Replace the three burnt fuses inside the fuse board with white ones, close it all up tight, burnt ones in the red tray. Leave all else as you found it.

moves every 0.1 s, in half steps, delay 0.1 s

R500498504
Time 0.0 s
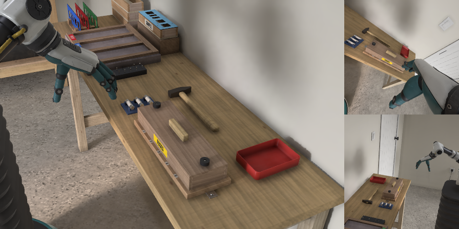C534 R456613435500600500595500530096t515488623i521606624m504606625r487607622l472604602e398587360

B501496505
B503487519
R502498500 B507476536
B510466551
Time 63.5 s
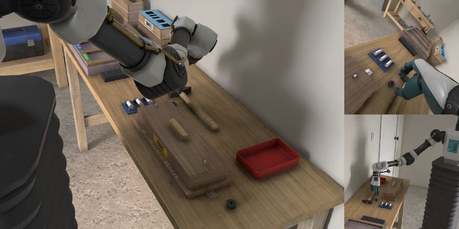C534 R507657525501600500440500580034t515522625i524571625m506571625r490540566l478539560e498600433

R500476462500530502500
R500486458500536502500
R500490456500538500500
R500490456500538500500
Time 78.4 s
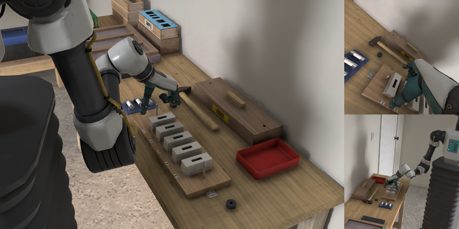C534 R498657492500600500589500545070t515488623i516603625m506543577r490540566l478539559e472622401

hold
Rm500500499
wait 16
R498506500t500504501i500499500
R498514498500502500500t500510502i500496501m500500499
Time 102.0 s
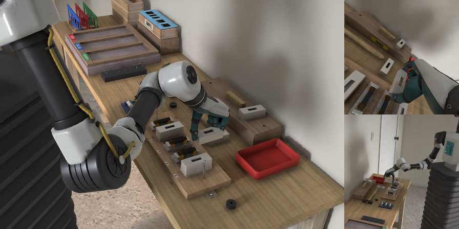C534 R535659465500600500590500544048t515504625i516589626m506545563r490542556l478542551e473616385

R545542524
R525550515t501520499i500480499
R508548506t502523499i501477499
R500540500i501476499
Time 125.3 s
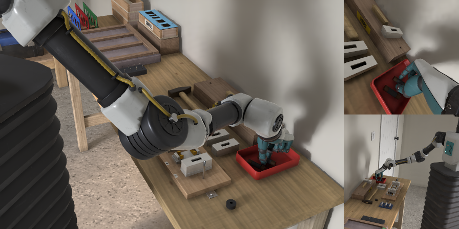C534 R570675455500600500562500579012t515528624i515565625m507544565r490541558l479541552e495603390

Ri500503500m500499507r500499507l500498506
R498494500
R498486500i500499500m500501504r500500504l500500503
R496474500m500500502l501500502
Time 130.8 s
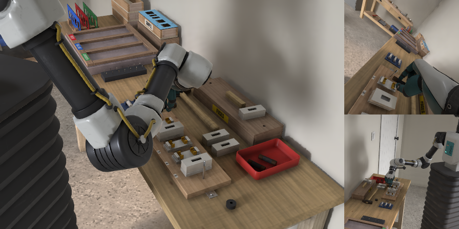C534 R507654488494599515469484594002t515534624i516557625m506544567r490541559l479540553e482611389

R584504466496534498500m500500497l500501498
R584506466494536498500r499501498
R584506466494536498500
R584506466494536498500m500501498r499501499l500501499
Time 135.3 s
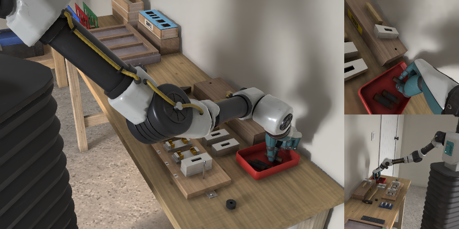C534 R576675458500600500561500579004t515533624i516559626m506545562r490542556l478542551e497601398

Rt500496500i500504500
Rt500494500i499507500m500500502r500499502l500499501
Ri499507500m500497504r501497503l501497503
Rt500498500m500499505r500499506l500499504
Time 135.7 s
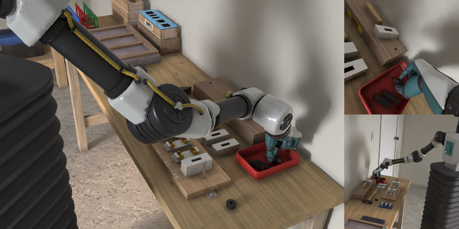C534 R576675458500600500561500579012t515528624i515565626m506544564r490541558l478541552e497601398

Ri500501500m500499508r500500504l500499503
R496490498r500499503l501499505
R496478498m500500505r500500502
R494462502r500500502l501500504
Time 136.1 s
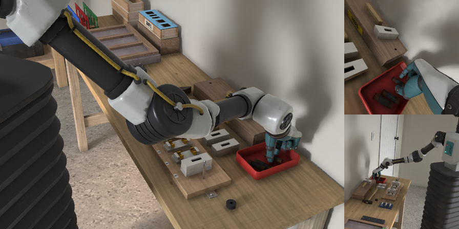C534 R576672458500600500562500579012t515527624i515566626m507543573r490540563l479539558e497601397

R490444507500502500500m500500502r500500502l500500502
R479436521500506500500r500500502
R462436538500510500500r500500502
R445446557500514500500
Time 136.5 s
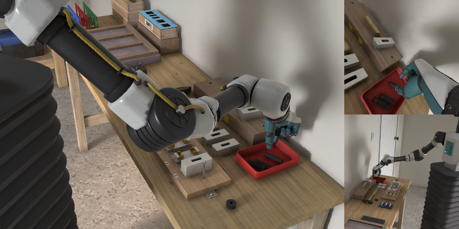C534 R572662462500600500565500576012t515527624i515566626m507543574r490540565l479539560e497600391

R434456572500518500500
R428466580500520500500
R424476582500520500500
R424488582500520502500
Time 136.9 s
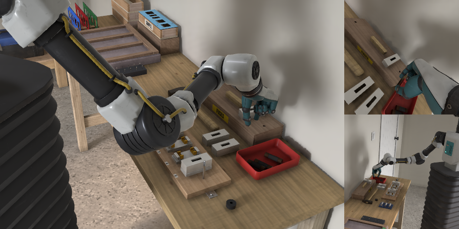C534 R558654478500600500575500566012t515527624i515566626m507543574r490540566l479539560e488609400

R424496582500520500500
R424506582500520500500
R426518580498520500500
R428524578500518500500
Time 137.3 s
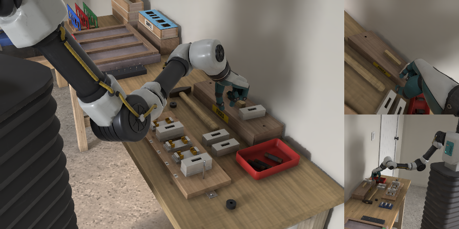C534 R542656496499600500584500554012t515527624i515566626m507543574r490540566l479539560e473615419

R432530572500518500500
R443526557500514500500
R458518542500510498500
R477508523500506498500
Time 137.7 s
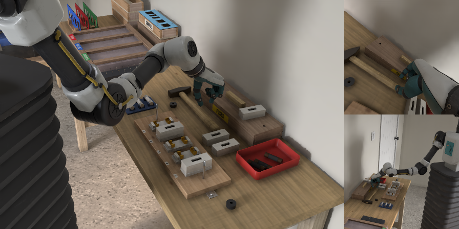C534 R530662510500600500590500544012t515527624i515566626m507543574r490540566l479539560e462615432

R490502509
hold
R498496498
hold
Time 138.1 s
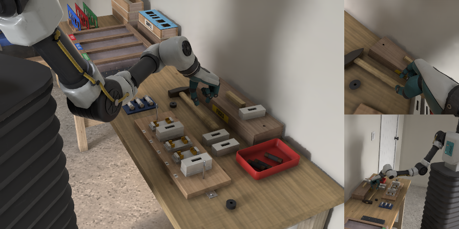C534 R530663510500600500590500544012t515527624i515566626m507543574r490540566l479539560e461614434

B500503500
B500513500
B501527499
B502540499
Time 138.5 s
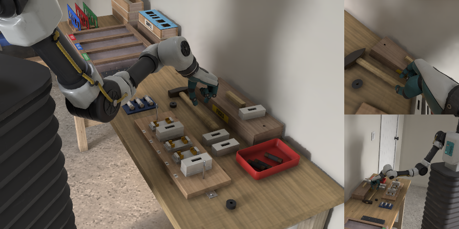C534 R526663512499600500590500544012t515527624i515566626m507543574r490540566l479539560e456615436

B502549499
B502555498
B502558498
B502556499
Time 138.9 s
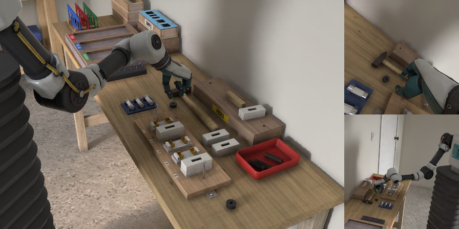C534 R501663524500600500590500544012t515527624i515566626m507543574r490540566l479539560e435615446

B501550499
B501542499
B501531499
B501516499
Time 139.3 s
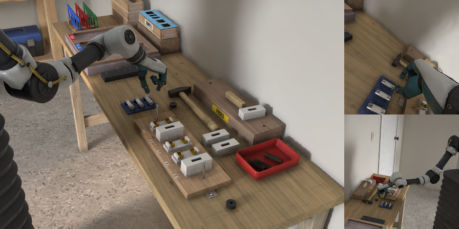C534 R487662530500600500590500543012t515527624i515566626m507543574r490540566l479539560e419614454

hold
hold
hold
hold
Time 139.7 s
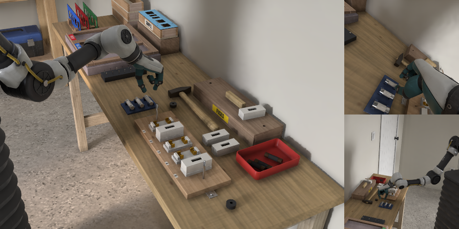C534 R488663530500600500590500543012t515527624i515566626m507543574r490540566l479539560e419614454

hold
hold
hold
hold
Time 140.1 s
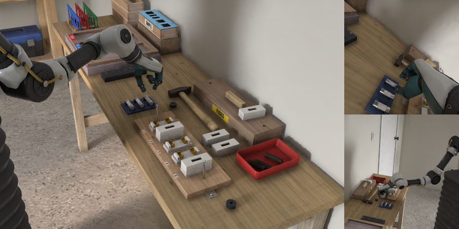C534 R487663531500600500590500543012t515527624i515566626m507543574r490540566l479539560e418615454

hold
hold
R494498500
R492500502
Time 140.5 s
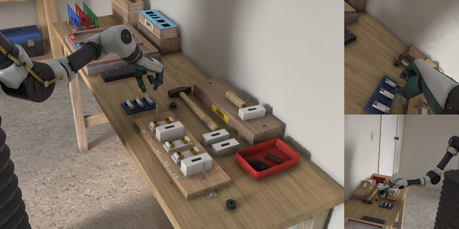C534 R487663530500600500590500543012t515527624i515566626m507543574r490540566l479539560e418615454

R492502502
R494502502500498500500
R494500502
hold
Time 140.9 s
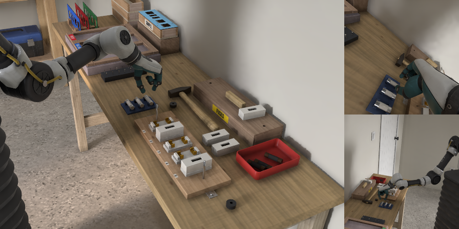C534 R486664531500600500590500544012t515527624i515566626m507543574r490540566l479539560e418615454

hold
hold
R498504500
R496512500
R496524502
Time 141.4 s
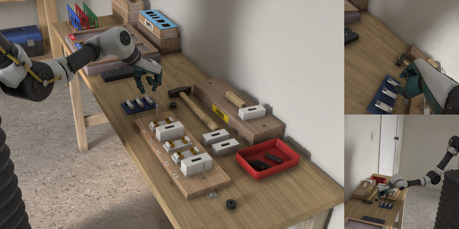C534 R486666531500600500590500544012t515527624i515566626m507543574r490540566l479539560e418614455

R496532502502500498500
R496532502
R496528500
R498518500
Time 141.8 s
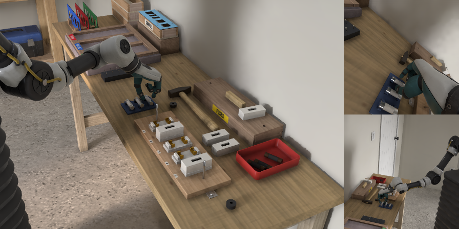C534 R486673532500600500590499544012t515527624i515566626m507543574r490540566l479539560e417614456

R498510498
R498502498
Rt500500501
hold
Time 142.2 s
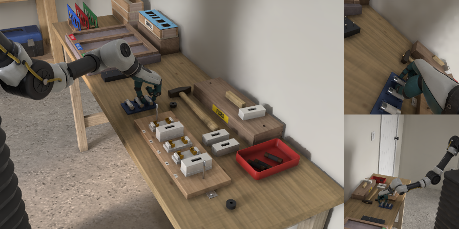C534 R486674532500600500590499544010t515529625i515566626m507543574r490540566l479539560e417614456

Rt500499501
hold
Rt500498500
Rt500506500i500494500
hold
Ri501493500
Rt500506500i501493500
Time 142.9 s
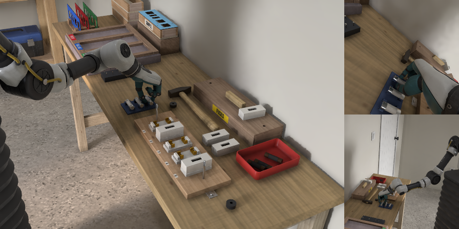C534 R486674532500600500590499544003t515534625i515561626m507543574r490540566l479539560e417614456

Rt500503499i500497499
Rt501508497i501493497m500500499r500501499l500500499
Rt501512495i502488495m500500497r500500497l501500497
Rt501514495i502487495
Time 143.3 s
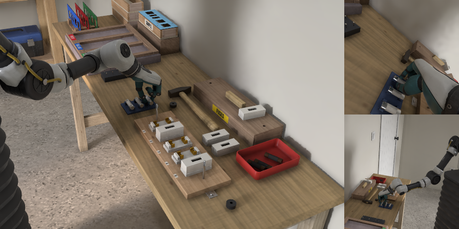C534 R486675532500600500590499544001t515535624i516559625m507543573r490540565l479539558e417614456

Rm500500497r500500497l501501497
Rm500500497r500500497l501501497
R498490500m500500497r500500497
R498478500i502488496m500500497r500500497l500500498
